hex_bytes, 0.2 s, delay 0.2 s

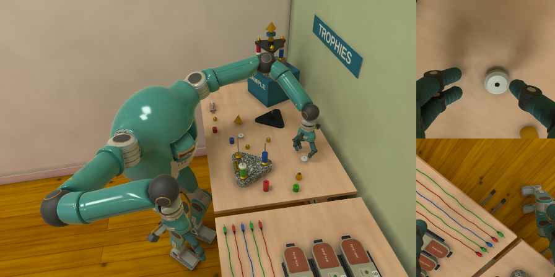R -159 748 413, 1 100 0, -75 0 66, 126, tips 0 -75 146, 12 74 147, -12 74 147. L 346 1013 984, -1 100 0, 53 0 -85, 52, tips 0 35 146, 12 -34 147, -12 -34 146. Base. Camera 1056, -8 66 74, 99 11 0

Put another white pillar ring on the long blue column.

8008008008008008000008008008008008008008008008007D585A836800800800A2A8007BE800800835801800834801800800800
